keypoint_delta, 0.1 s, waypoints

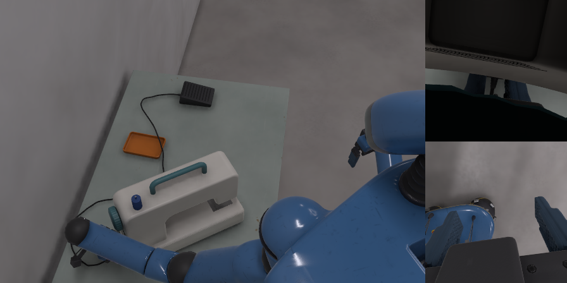R 511 1404 1055, -1 99 10, 91 -3 42, 94. L -280 1445 726, 37 91 19, 45 1 -89, 27. Base. Camera 1500, 0 78 62, 100 0 0

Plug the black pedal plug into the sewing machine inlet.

R500500501500500499499500499 L502500500505501483487500518 B500500500
